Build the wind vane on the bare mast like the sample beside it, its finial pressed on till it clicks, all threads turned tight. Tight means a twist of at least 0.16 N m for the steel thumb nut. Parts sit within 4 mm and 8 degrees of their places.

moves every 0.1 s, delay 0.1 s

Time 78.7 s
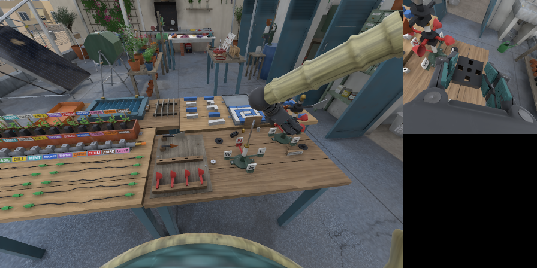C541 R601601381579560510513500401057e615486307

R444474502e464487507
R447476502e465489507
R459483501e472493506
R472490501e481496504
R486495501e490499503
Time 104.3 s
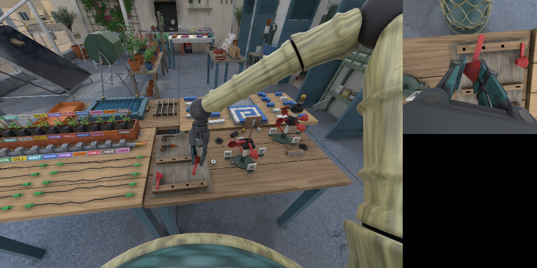C541 R506630356494597477405502532024e601500329

R555476505502523498500e546481458
R555477506502523499500e544484457
R555479508501523500500e543488457
R555480510501523500500e540492457
R556482512500523500500e538496458
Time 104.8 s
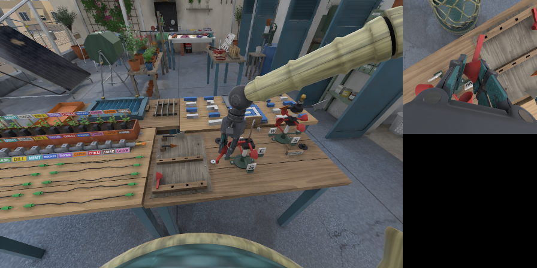C541 R537617359486598484428501569024e627493305

R557484513500523500500e535499461
R557487516500522500500e532503465
R556491520500521501500e528506470
R554499525499520501500e522510481
R550508530499518501500e516512494
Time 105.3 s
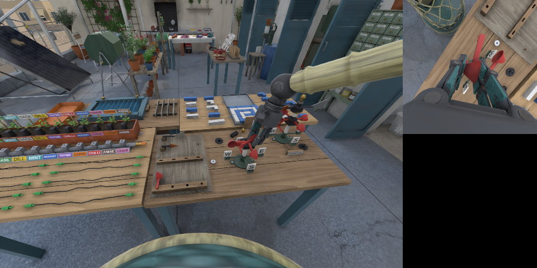C541 R568610368478597492462499593024e644496287

R538522534499516501500e508515510
R524532534500514500500e500516522
R512531527500511500500
R503522516500507500500
R499511507
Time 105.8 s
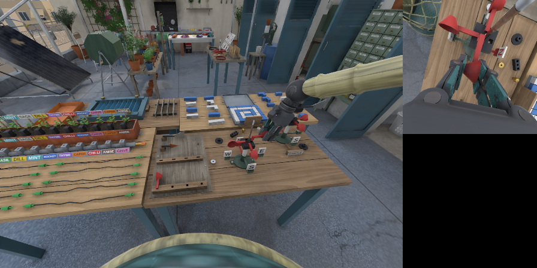C541 R583623383474597496487501599024e646503295

hold
hold
R500500500
hold
R502500499500501501500
R504501498
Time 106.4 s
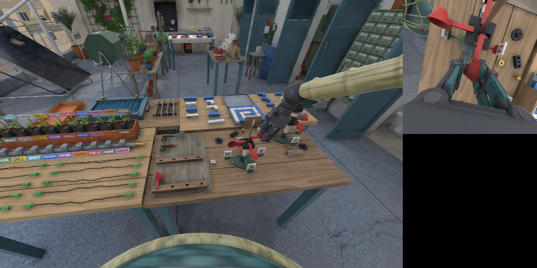C541 R583625385475597497488500599024e645503297

R503502498500501501500
R501503499
R499504500
R499504500
R500505500
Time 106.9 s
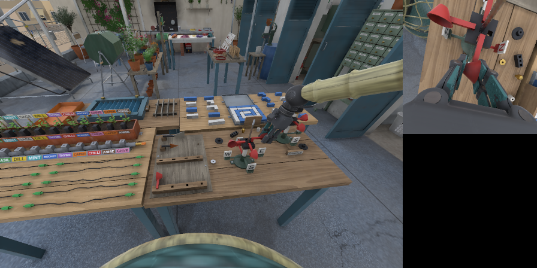C541 R584626384473596497490500599024e646505296

R500507500
R499509501500499500500
R499509501500498500500
R500506501e502505503
R500501500e502503501
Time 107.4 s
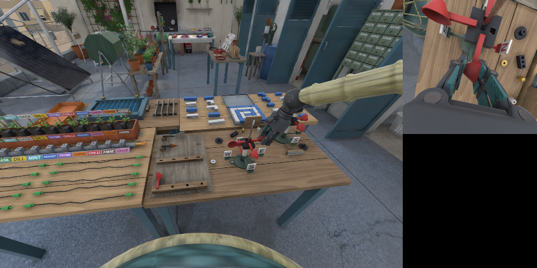C541 R584631384473596497488500599024e647507298

hold
hold
R499500500500500499516
hold
hold
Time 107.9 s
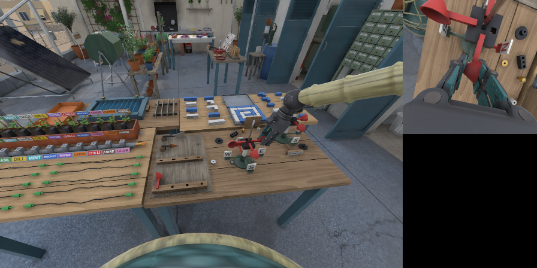C541 R584631384474596497488500599032e646507299

hold
R500498500
R500489500
R499477499
R499461497500498500500e503489482
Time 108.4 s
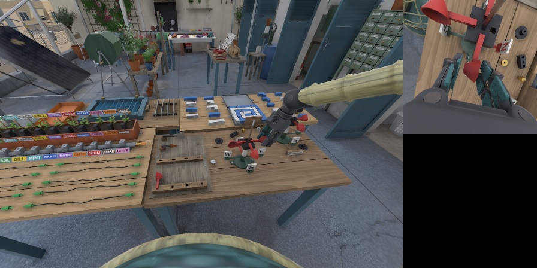C541 R584628384474596497488500599040e646504296

R498450494500496500506e504487476
R492447485500492499500e501483474
R484452475499489498500e499482476
R471461471499487498500e494482483
R459472470499485498500e487482494
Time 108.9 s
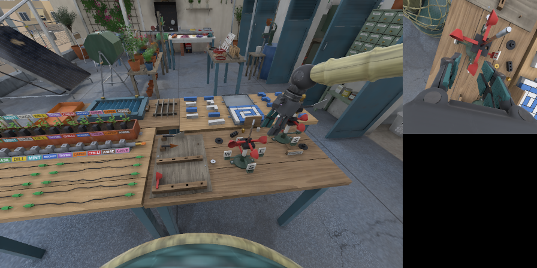C541 R581604378475597494477500597046e647497285

R451484472498484498500e481484505
R447493475498483499500e477487515
R445502479497482499500e474491524
R444508481497482500500e470494531
R443514484497482500500e468498536
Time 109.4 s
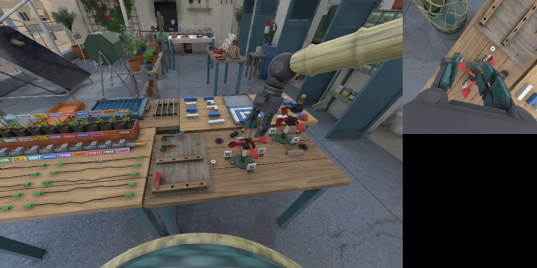C541 R555596364482597485449504586046e636489289

R443517486497481501500e466502540
R444520488497481501500e463506543
R445522490497481501500e461509544
R445524492496481502500e460514545
R445526493496481503500e457518545
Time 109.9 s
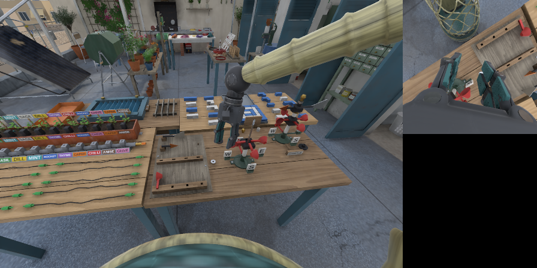C541 R521607356491596473420509559046e610491315

R446527494496481503500e457521544
R447528494496481503500e456525543
R447530496495482504500e454529541
R447532497495483504500e453533539
R448532498495484504500e454536536
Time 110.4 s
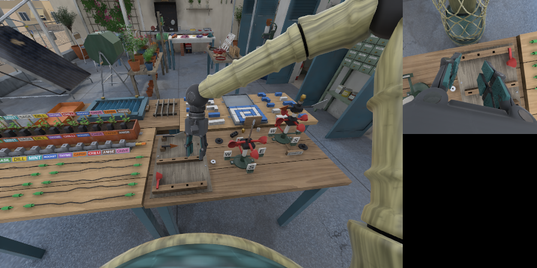C541 R492622353498593463404509526046e585504338

R449533498496484504500e453538533
R449534499496485504500e453540530
R450535500496486504500e453542526
R453535500496488504500e455541521
R455533500496490504500e457540517
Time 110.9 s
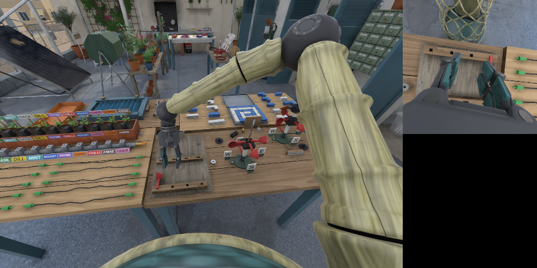C541 R464640352505589455400504497046e559526353

R465526501498493503500e467532512
R477518501499495502500
R489509500
hold
R499501500
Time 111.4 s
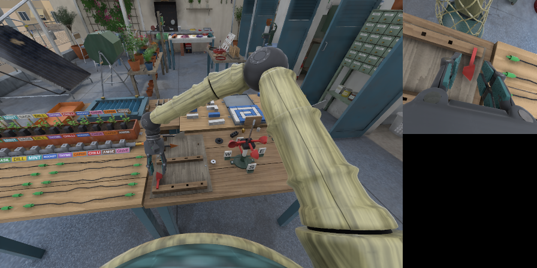C541 R451650352507588452401500487046e548536357

hold
hold
hold
R501507501
R501516502
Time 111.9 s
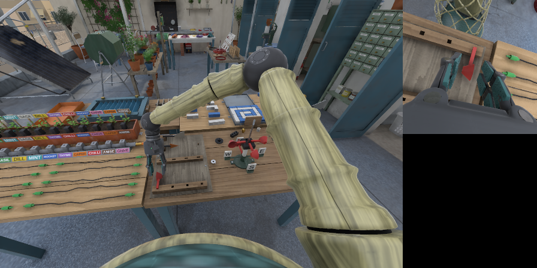C541 R450651353506588453401500487046e547537357

R500523502
R500524502500501500500
R500520500e498514504
R500512500e500510503
R501506500
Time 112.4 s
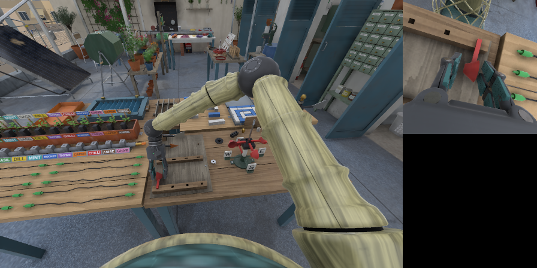C541 R451662353506588452401500488046e546544359

hold
hold
R500500500500500500474
hold
hold
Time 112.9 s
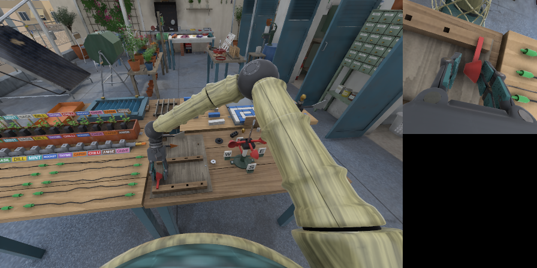C541 R451663353506588452401500488040e545544359

hold
hold
hold
R500492499
R501483500
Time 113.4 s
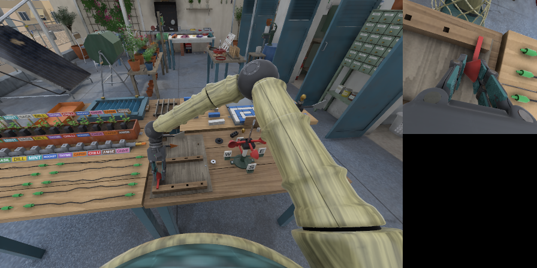C541 R451662353506588452401500488024e546543358

R503471503
R508463509e515480495
R521463522e525483496
R535468534500500500500e533485496
R541472538e536488496
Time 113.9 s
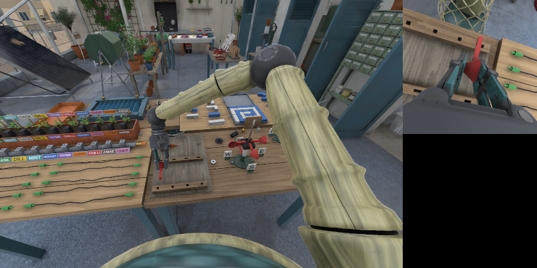C541 R458646361506588453401500488024e553534357

R543473537501500500500e535489495
R545473536e535488493
R546475533e533490493
R548475533501500499500e533490492
R550475531e533489490
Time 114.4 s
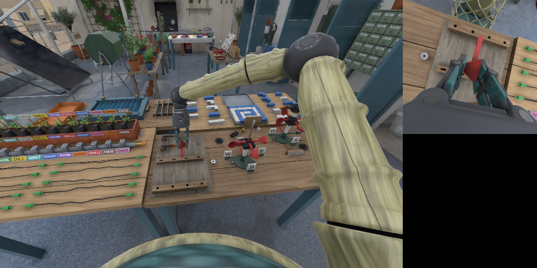C541 R485629382505589454401499489024e577527352

R551476528501500500500e534490489
R552478526502500500500e534492489
R555481524e534494488
R558484522e534495487
R559488519501500499500e534497487
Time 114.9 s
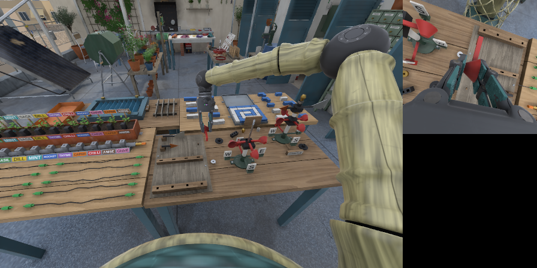C541 R515618397504590456401499489024e596523346

R560493515e535499486
R561500512501500500500e536503486
R561506509501500500500e535505486
R558514506e533508487
R553519503e530510489
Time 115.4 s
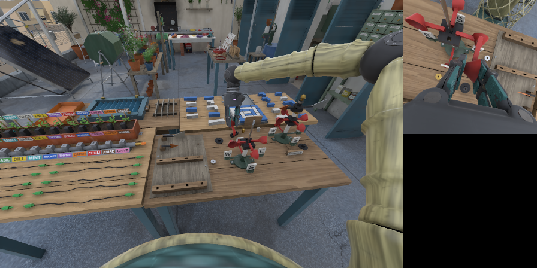C541 R549619404504590457401499489024e617525338

R540518501501500499500e522509492
R525513500
R511507499
hold
hold
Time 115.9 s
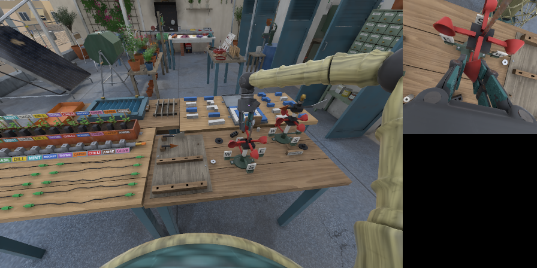C541 R562625404504591458401500489024e624528335

hold
R496500501499499500500
R493500503499497500500
R494502502
R498504500
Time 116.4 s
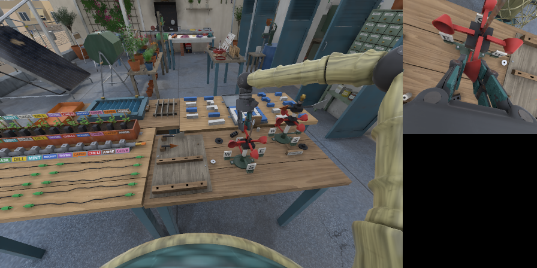C541 R560625404506590457401500487024e622528337

R500505500
R500506500
R500509500
R500511501501501500500
R500507501
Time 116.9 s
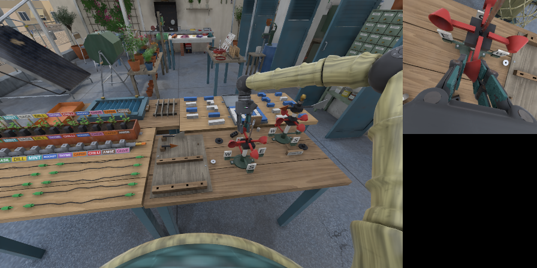C541 R560630404506590457401500487024e621530338

hold
hold
R500499500501500500515
hold
hold
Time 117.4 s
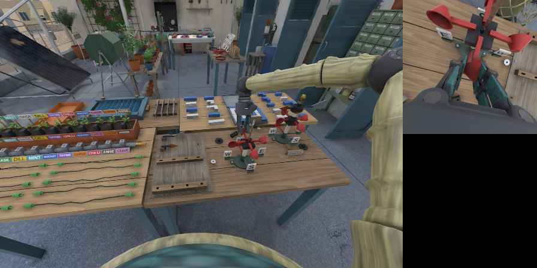C541 R560630404505590457401500487038e621530338

R499500500
R499499502
R498497511e495505505
R496495522e488508511
R492494535499504501500e477511518
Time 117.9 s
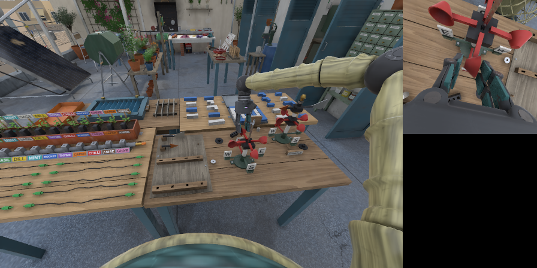C541 R560629410505590458401500487039e619532340

R486497542497509502504e470519523
R476510533494519504500e475529523
R468525518490528506500e484535519
R467530508487532506500e491538515
R467530504485533506500e497540512
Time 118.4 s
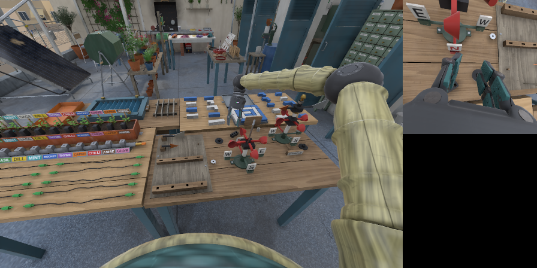C541 R546636424479583448404493527043e607548351

R467529503483531506500
R468528502483527505500
R474524502486520504500
R481516501491513503500
R490508499
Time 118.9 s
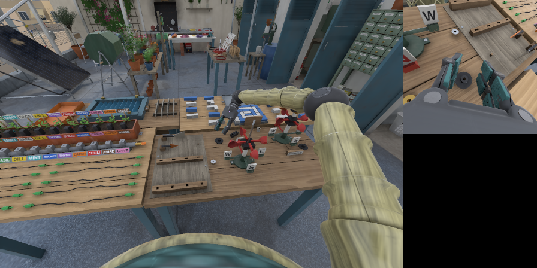C541 R531650425450565443425500566043e604565355

R497502499499502501500
R499500500
hold
hold
hold
R502507499
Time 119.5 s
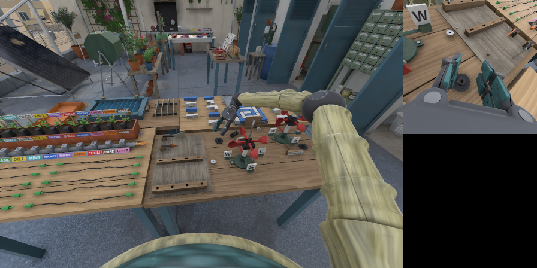C541 R530651425448564443426500567043e604566355

R505516499
R505522500
R503524500
R501521499
R500513499e499509501
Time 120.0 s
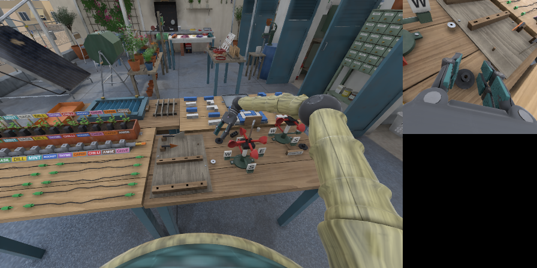C541 R532661425448564443426500567043e603572356

Re501505500
R500501500
hold
R499500500500500499471
hold
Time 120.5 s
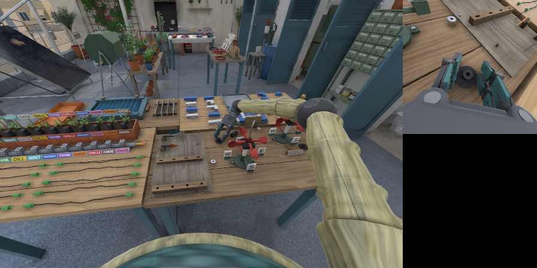C541 R532663425448564443426500567043e603573356

hold
hold
hold
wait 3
R500489499
R500476499500501500500
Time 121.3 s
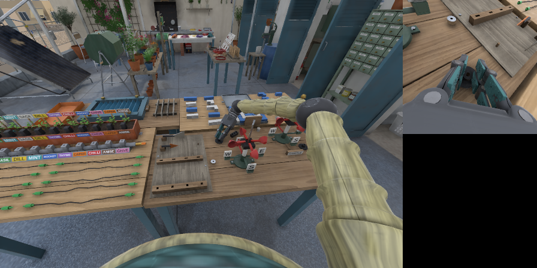C541 R532663425449564443426500567021e603572356

R502461495501504500500e520472490
R503451490501508499500e530464485
R506446486501510499500e536457477
R507445482500511499500e538457472
R508445479500513500500e540458468
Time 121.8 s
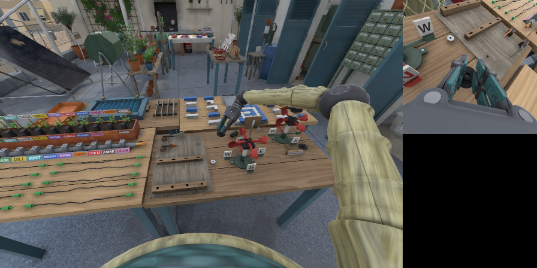C541 R534639420443566452435500576021e619552346

R509446477500514500500e540460464
R511447476500514500500e540465461
R511448474500514500500
R511450472499515501500
R512451471499515501500
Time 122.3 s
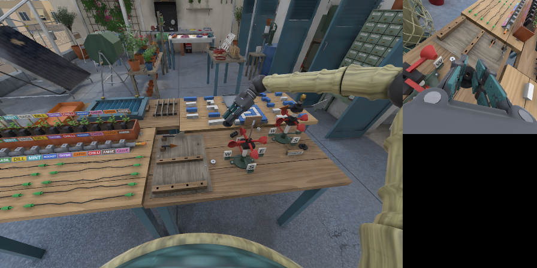C541 R540610407432567470459499591021e641531324

R514454468499513501500e535478451
R515458466499512501500e535484449
R516465463499511501500e533489449
R516473462499508501500
R513484469499506501500
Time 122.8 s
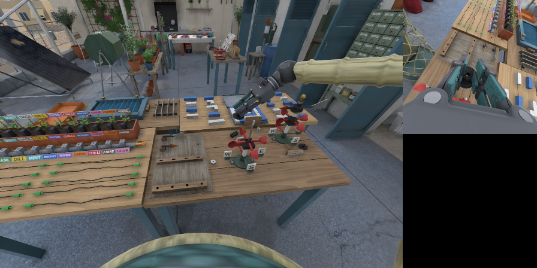C541 R548589391426565486481500598021e656523301

R509494479499503501500
R504500490
R500500497500500500500
hold
R499499500
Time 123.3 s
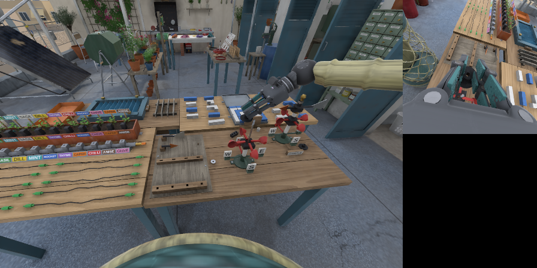C541 R552585381424564490487500599021e663523289

R501500501
R510501502
R518501503
R521500503
R519501503e507509494
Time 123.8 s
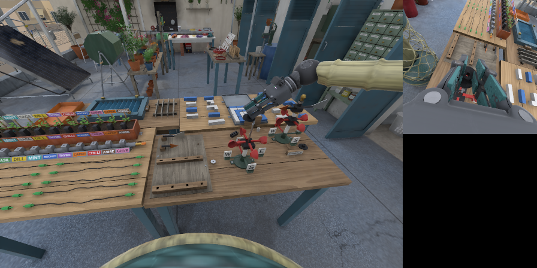C541 R556585382424564490487500599021e665524287

R512502502
R505503501
R500503501
R499504500
R499504500
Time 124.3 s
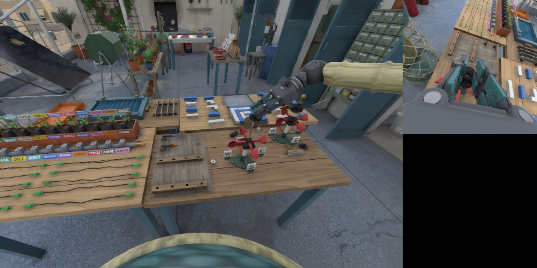C541 R562586383424564490487500599021e667527286

R500504500
R499505500
R499506499
hold
hold
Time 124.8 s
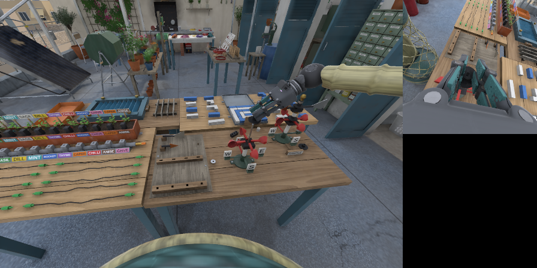C541 R562589383424564490487500599021e667528286

hold
R499507502498500500500
R499514503496500499500
R499514503
R499510501
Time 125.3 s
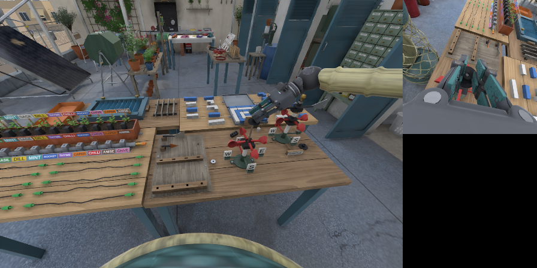C541 R562592383424564488487503599021e666528289

R500507499503500501500
R500505497505500501500
R500502497504500500500
hold
hold
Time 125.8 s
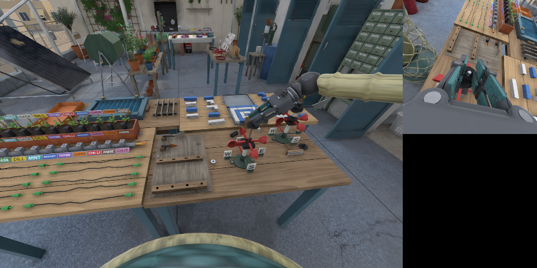C541 R562596383424564491487499599020e667530287

hold
R500511500499500500500
R499524501e501510508
R499535501e502515510
R500540501e501514510
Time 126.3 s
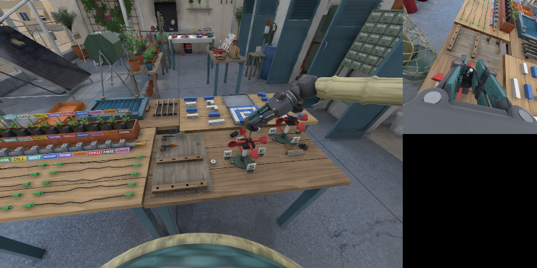C541 R562603383424564490487500599020e668534290

R500538500500501500500e500513509
R499532500e500512508
R499522500
R500512500
R500505500
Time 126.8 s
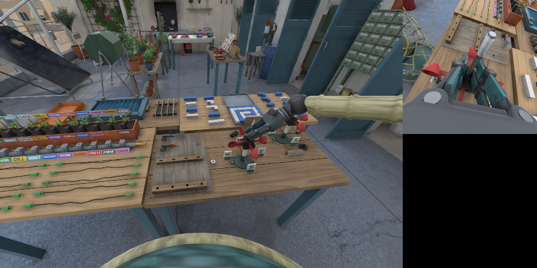C541 R562620383424564490487500599020e668539294

hold
hold
R499500500500500500516
hold
hold
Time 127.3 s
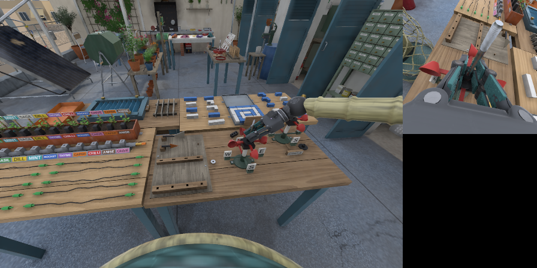C541 R562621383424564490487500599033e668539294

hold
R501498500
R508492501502498499500
R517486503505495499500
R523483511515487498503
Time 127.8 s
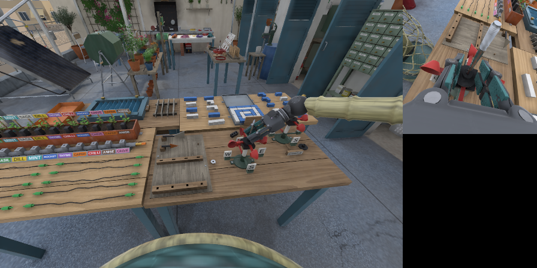C541 R565619383425565490485498599036e669539292

R526485521526478497500
R521490528530472496500e497507510
R514496532531470496500
R509500533530469496500
R506501532529469496500
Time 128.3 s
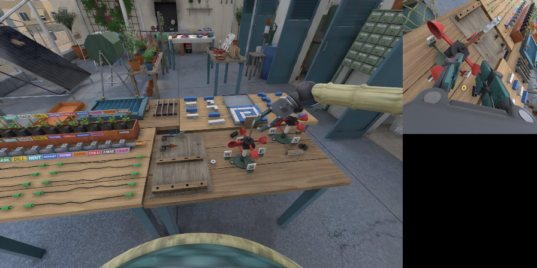C541 R576613397433574491442456569039e666541298

R505501531528468495500
R504501530528467495500e488506521
R504501528527467495500e489508520
R505502527525466495500e488506519
R505501527524465495500e486505521
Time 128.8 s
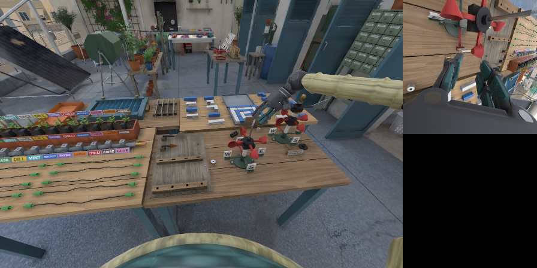C541 R579614414445583493417444493039e659544310

R504501527523464495500e486506520
R505502526522463495500
R506503526521463495500
R507504526520462495500
R508506525519462494500e486509518
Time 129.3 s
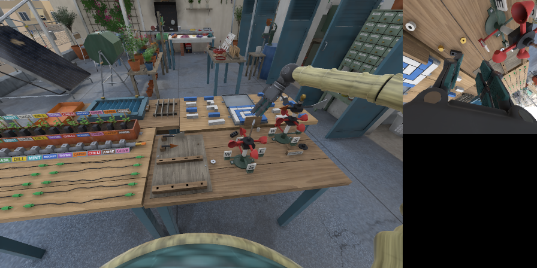C541 R582615427456590494440466428039e652547319

R510508523518462494500
R512511521517460494500
R512514519515460494500
R512517517514460493500e490511512
R512520513513460493500e494514509
